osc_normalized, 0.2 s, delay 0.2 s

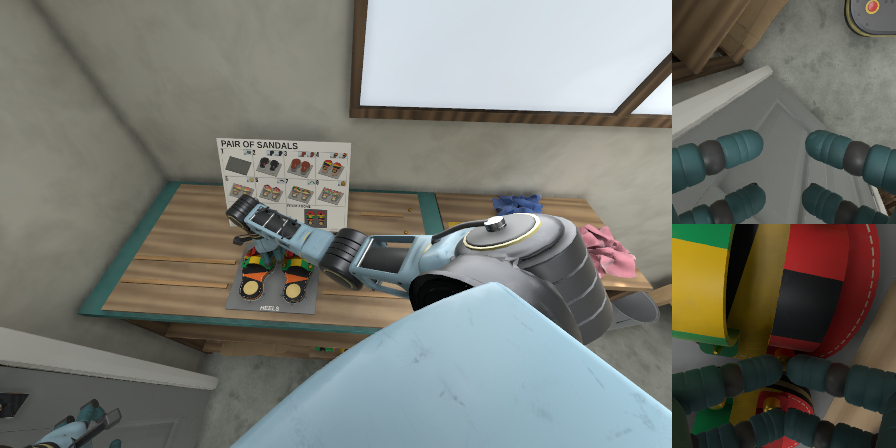R 521 -156 890, -11 -17 -98, 85 -53 0, 1, tips 19 -8 108, 19 9 108, -19 5 108, -19 -5 108. L 341 316 962, 18 0 -98, -98 0 -18, 22, tips 19 19 109, 19 -19 109, -19 -19 109, -19 19 109. Base. Head -40 53. Camera 106 -47 1565, 46 -39 -80, -64 -77 0

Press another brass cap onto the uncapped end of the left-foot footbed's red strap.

[-0.002, 0.000, 0.014, 0.000, 0.000, 0.000, 1.00, 0.000, 0.018, -0.016, 0.000, -0.019, -0.025, 0.000, -0.020, -0.027, 0.000, 0.020, -0.026, 0.000, 0.000, 0.000, 0.000, 0.000, 0.000, 0.62, 0.000, 0.000, 0.000, 0.000, 0.000, 0.000, 0.000, 0.000, 0.000, 0.000, 0.000, 0.000, 0.000, 0.000, 0.000, 0.000, 0.000]
